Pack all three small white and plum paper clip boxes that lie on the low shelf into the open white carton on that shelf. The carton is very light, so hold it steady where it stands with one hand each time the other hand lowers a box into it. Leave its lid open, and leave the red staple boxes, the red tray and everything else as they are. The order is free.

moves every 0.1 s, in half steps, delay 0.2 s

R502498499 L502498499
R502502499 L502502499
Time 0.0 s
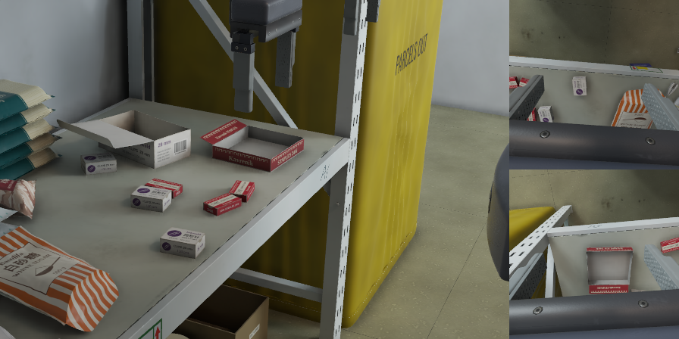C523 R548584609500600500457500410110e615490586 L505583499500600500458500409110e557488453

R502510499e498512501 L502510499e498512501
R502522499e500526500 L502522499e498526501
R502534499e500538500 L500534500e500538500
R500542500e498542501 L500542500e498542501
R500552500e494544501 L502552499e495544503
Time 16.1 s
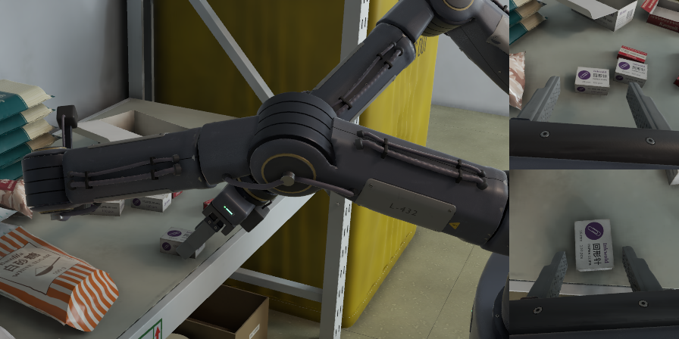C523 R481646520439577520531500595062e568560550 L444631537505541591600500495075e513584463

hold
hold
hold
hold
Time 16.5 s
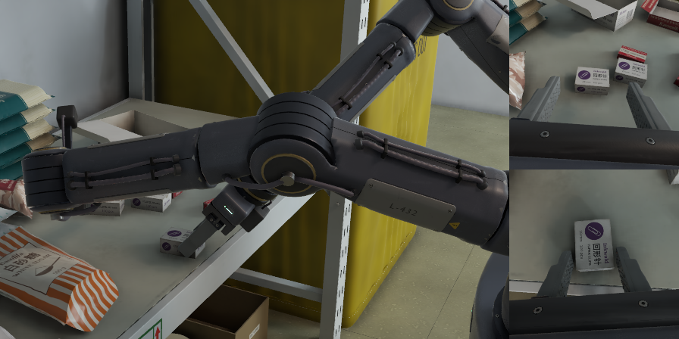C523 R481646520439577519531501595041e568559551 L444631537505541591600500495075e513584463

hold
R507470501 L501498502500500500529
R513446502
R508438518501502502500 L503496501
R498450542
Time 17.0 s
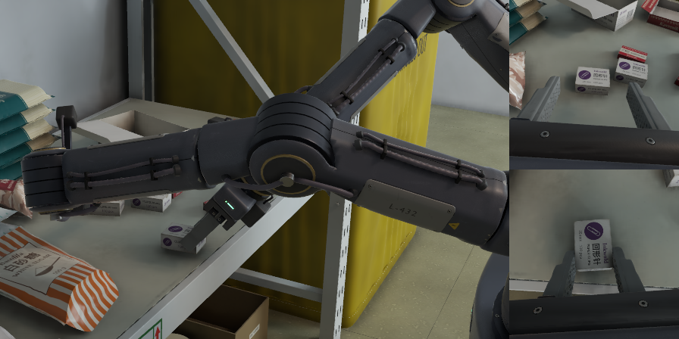C523 R482642520439577519531501595039e569558551 L444631537505540591600500495075e513585463

R484462571500504500500
R476472589500506500500
R472478601500506500500
R471482603500506500500 L503498501
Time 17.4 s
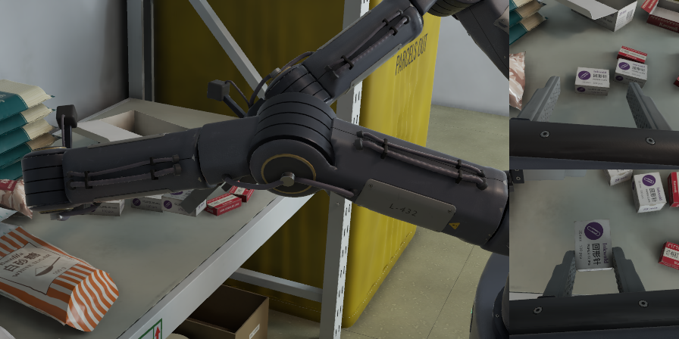C523 R480632531439577521533500594039e573553557 L444631537505540591600500495075e513585463

R471486603500506500500 L510496510498496501500
R472488602500506500500 L517494522498492501500
R473488604501506502500 L523492533498488501500
R476488600501506502500 L525496536496486500500
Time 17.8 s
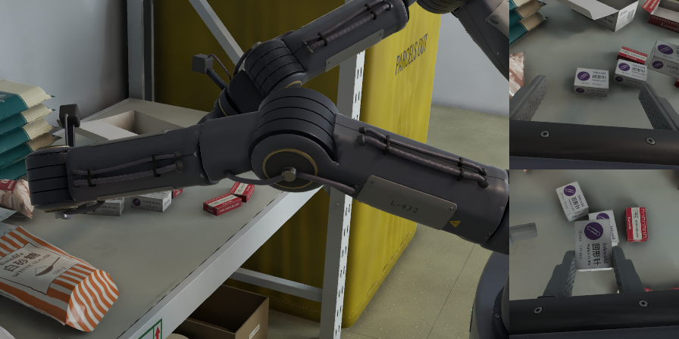C523 R473629553441577524537500593039e574554568 L445630538503541591600500497104e514583462

R476488600501508502500 L530494545496482500500
R476488600500508500500 L531494551496480500500
R473490604500508500500 L531496556496480500500
R472490602501506502500 L528498558497478499500
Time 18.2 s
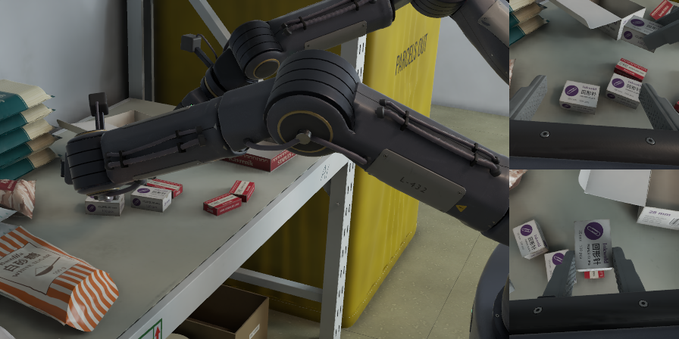C523 R468627575442577527542500591039e575558577 L450630547492543590600500509104e518572463

R472492601501506502500 L527498561497476499500
R468494598500506500500 L527498561497478499500
R467496596500506500500 L523498558497478499500
R468502594501506502500 L522500561500476500500
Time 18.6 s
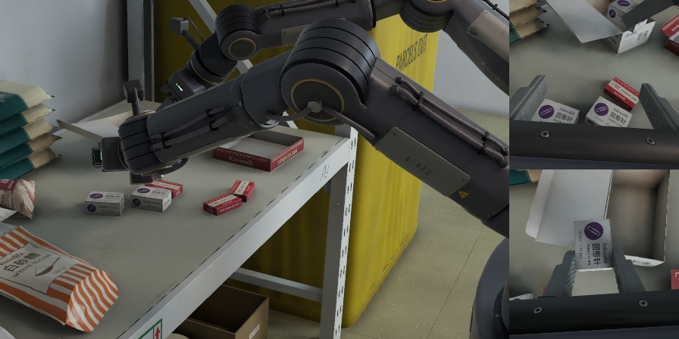C523 R461626597443577530547500588039e572565584 L456629560478545586597500525104e522565466

R476510573501504502500 L522500561501476502500
R483516551 L524504560501476502500
R492510523501502502500 L522504552501478502500
L519504547503480501500
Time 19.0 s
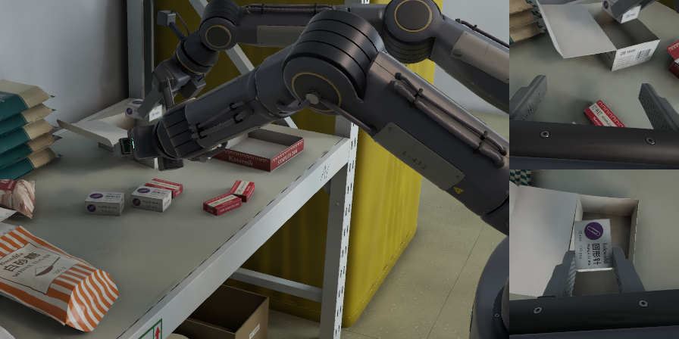C523 R455627615444577532549500587039e566579586 L461630574463545581591500541104e524563471

L519502547504480503500e460584495
L518498549506478503500e472576520
L520498553508478507500e479574537
L517504550512476509500e486574545
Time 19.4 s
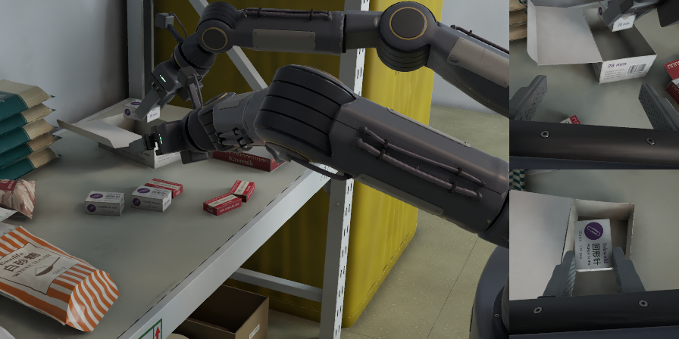C523 R454628616444576532550500587039e565582586 L465631583452544576585500553104e516578469

L516504546513478511500e493566550
L514506542514482513500
L512506534514484513500
L509510529514486513500
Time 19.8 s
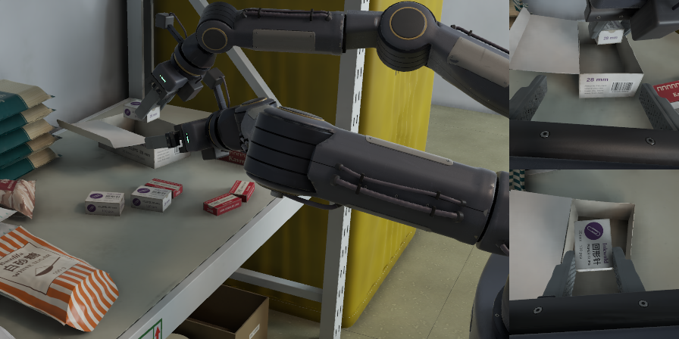C523 R454628616444576532550500587039e565582586 L469632595436534569573500568104e513592477

L506512524511490512500
L503514517509492511500
L502514512508494509500
L500516509507498508500
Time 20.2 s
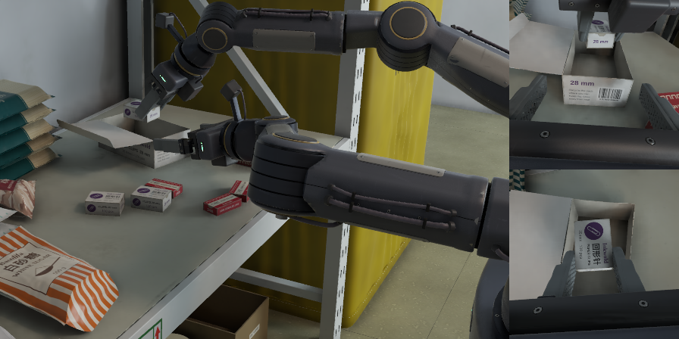C523 R454628616444576532550500587039e565582586 L470635601427522565567500575104e514603486

L500512504
L500506500501500502500
hold
hold
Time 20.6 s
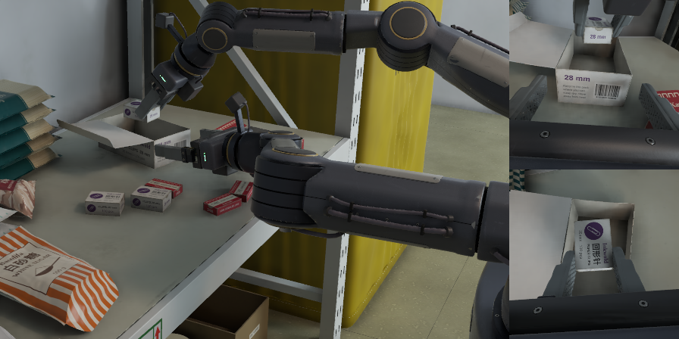C523 R454628616444576532550500587039e565582586 L470638603425516564565500576104e515609489

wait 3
L499496498
R503498496
L499498498
hold
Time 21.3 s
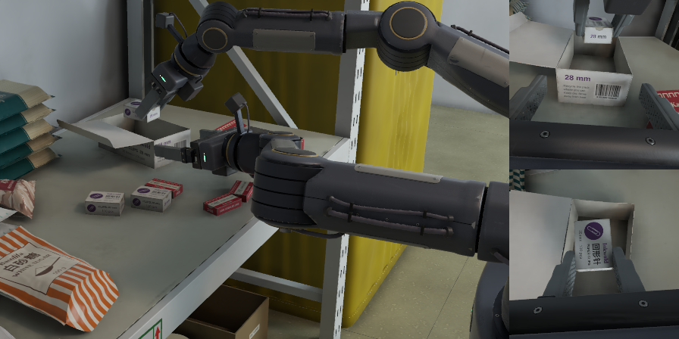C523 R454628616444576532550500587039e565582586 L470638603425516564565500576104e515609489

hold
L494500506
L486502512501500502500
L483502514
L484502513
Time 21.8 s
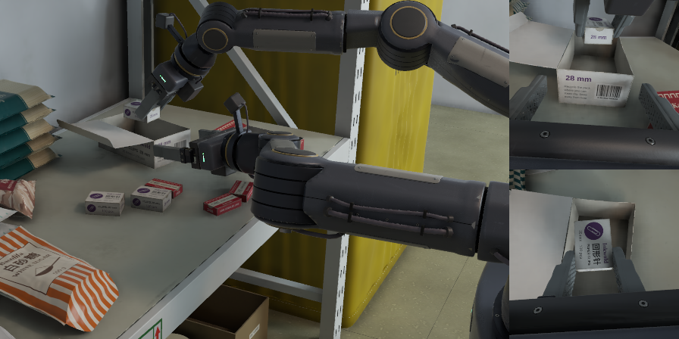C523 R454628616444576532550500587039e565582586 L469638603425516564565500576104e515609489

L484502513
L486502512
L492500507
hold
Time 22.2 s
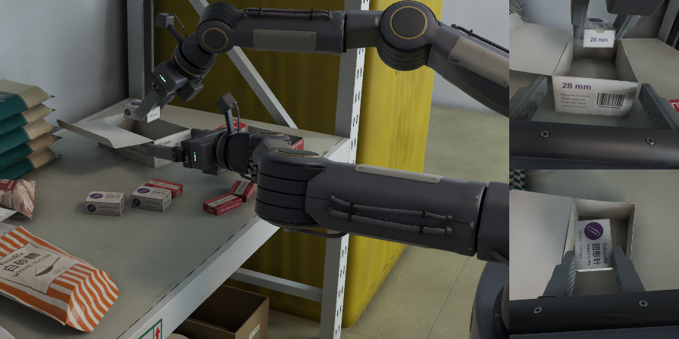C523 R454628616444576532550500587039e565582586 L465639606425515564565500576104e516611493

hold
L502498499500500500497
hold
hold
hold
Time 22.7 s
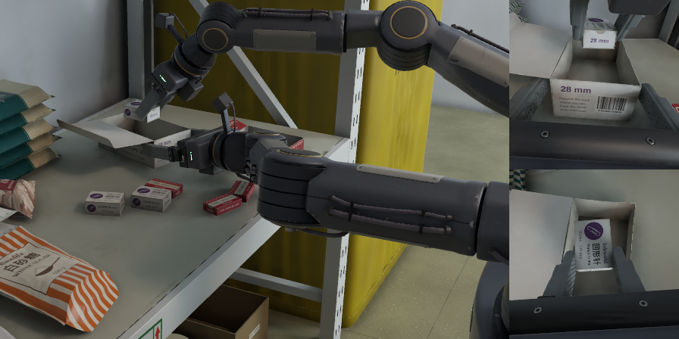C523 R454628616444576532550500587039e565582586 L464639607425515565565500576104e517611494

L499498498500500500497
hold
L502498499501500502497
L502498499
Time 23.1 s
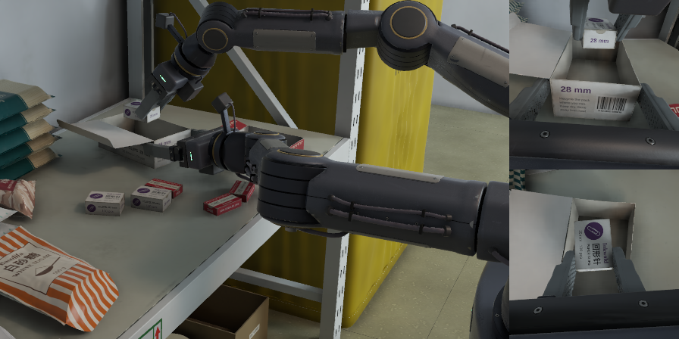C523 R454628616444576532550500587039e565582586 L464639607425516565565500576098e517611494

L502498499500500500497
hold
L502498499500500500497
hold
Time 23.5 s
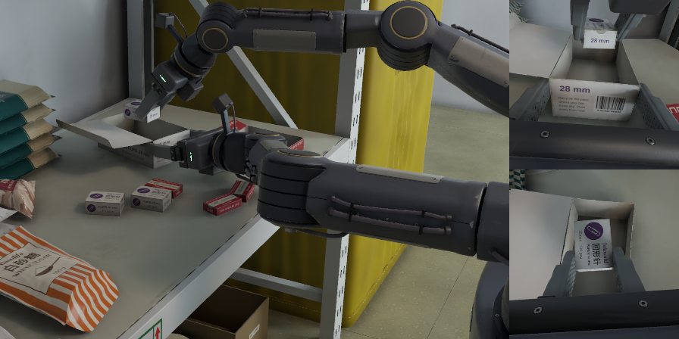C523 R454628616444576532550500587039e565582586 L464639607425515565565500576092e517611494

hold
hold
R496512500
R490528503
R489538501 L500498500
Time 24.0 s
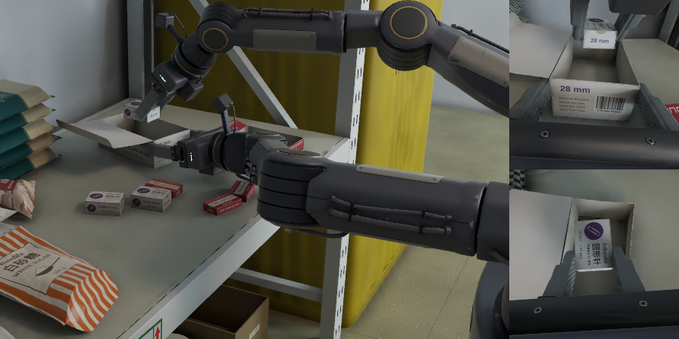C523 R454629616444576532550500587039e565582586 L464639607425515565565500576091e517611494

R490536503
R491536505
R493536504
R495530503500500500500
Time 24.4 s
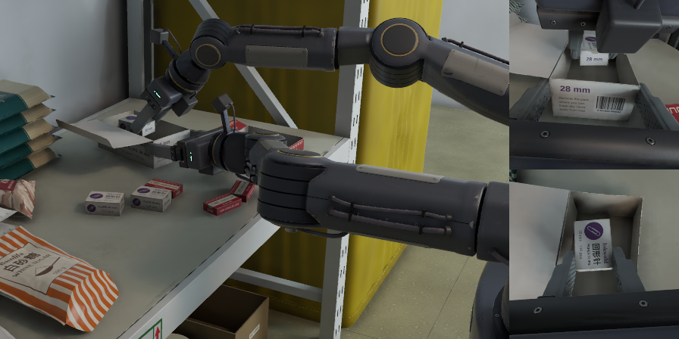C523 R451637617444576532550500587039e562588584 L464639607425515565565500576091e517611494

R497526502
R500520500
R501514502500500500506
R503506501
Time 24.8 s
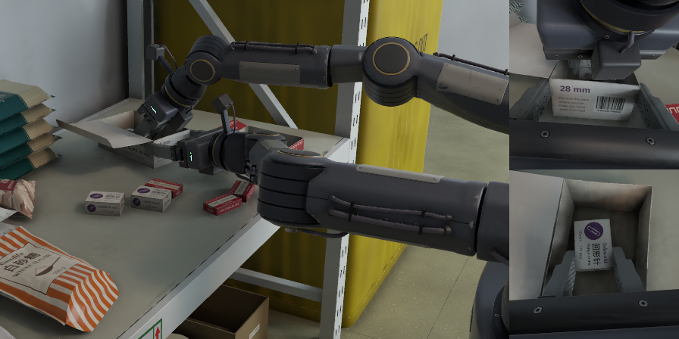C523 R450644618444577532550500587039e559596582 L464639607425515565565500576091e517611494

hold
hold
hold
hold
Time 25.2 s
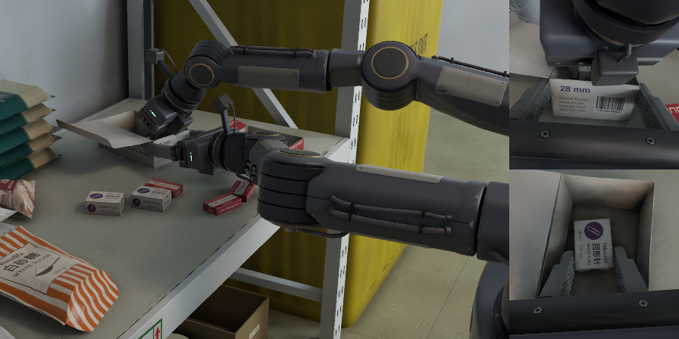C523 R450645618444577532550500587046e559598582 L464639607425515565565500576091e517611494

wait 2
R505474497
R508446493
R510426490
R512422484500498500508
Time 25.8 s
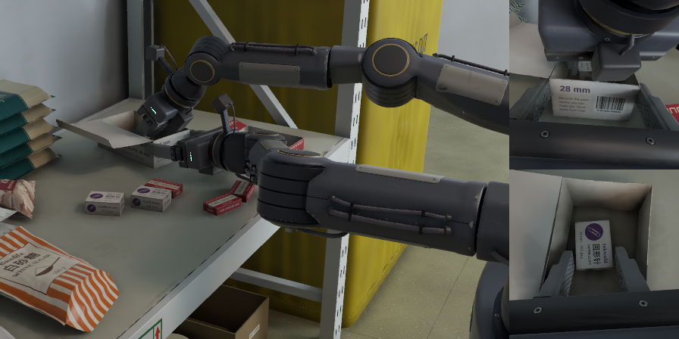C523 R450642618444577532550500586045e559596582 L464639607425515565565500576091e517611494

R510434465499496498500
R510454440498494497500
R507470414499494498500e510458494
R508482399501494497500e508462486
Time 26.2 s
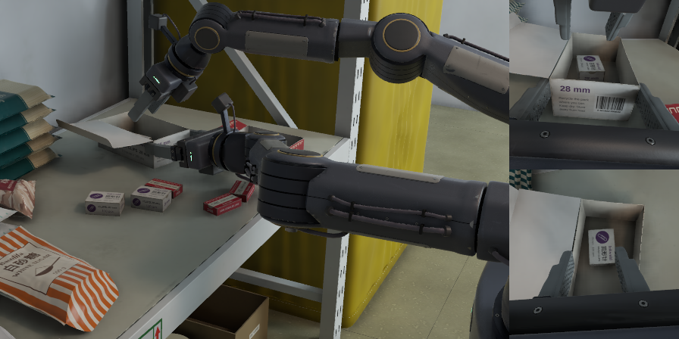C523 R452628612444577531548500587045e562586582 L464639607425515565565500576091e517611494

R508494395498492497500e502470476
R507502393498490497500
R509518394497484495500
R514528398498480492500
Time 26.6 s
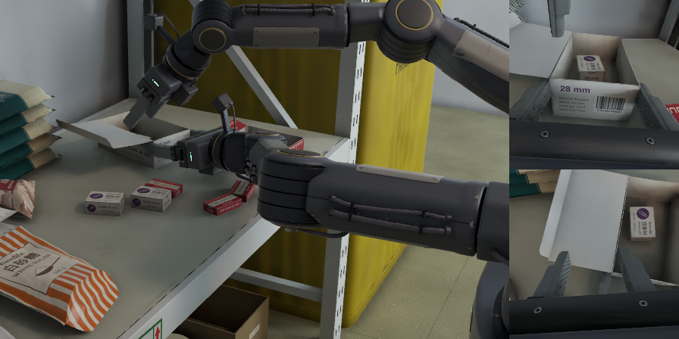C523 R453625591444579527544500590053e564577579 L464639607425515565565500576091e517611494

R523532398496482493500
R530530403497486495500
R529522424498490497500
R524514441499494498500
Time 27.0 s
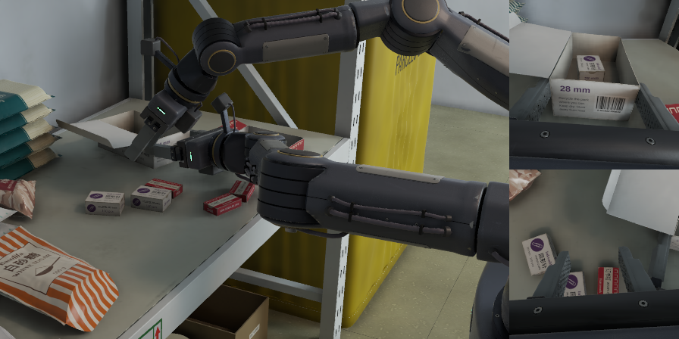C523 R457631569445582519532500595053e564572575 L464639607425515565565500576091e517611494

R515506469
hold
hold
hold
